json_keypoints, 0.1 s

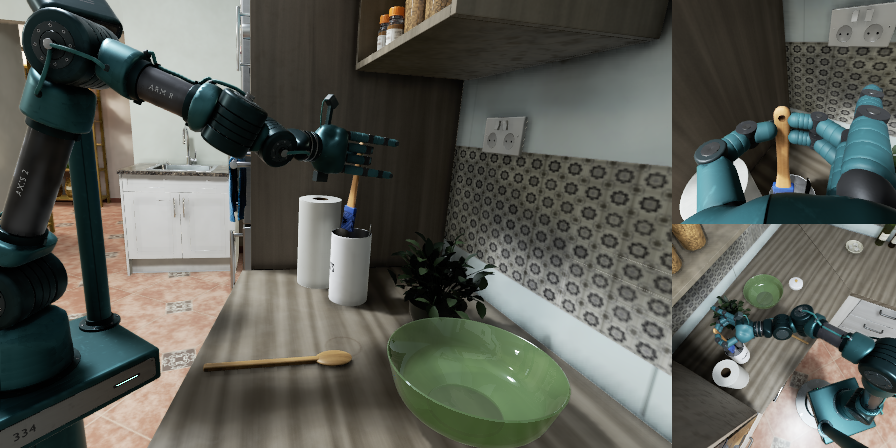R 453 542 357, 22 97 -9, 97 -23 -6, 10, tips 0 -17 128, 35 86 142, 12 12 130, -12 12 130, -35 86 142. Camera 890 -224 406, -53 81 -24, 83 55 5
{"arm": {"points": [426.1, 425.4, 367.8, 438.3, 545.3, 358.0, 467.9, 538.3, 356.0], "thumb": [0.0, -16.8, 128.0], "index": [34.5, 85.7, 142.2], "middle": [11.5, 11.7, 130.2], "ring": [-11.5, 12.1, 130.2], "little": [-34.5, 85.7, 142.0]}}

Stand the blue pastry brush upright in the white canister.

{"arm": {"points": [426.3, 425.3, 332.8, 443.4, 544.1, 322.7, 462.8, 539.5, 321.4], "thumb": [0.0, -5.3, 121.4], "index": [34.5, 88.2, 140.4], "middle": [11.5, 1.8, 125.5], "ring": [-11.5, 2.4, 125.4], "little": [-34.5, 85.7, 142.1]}}
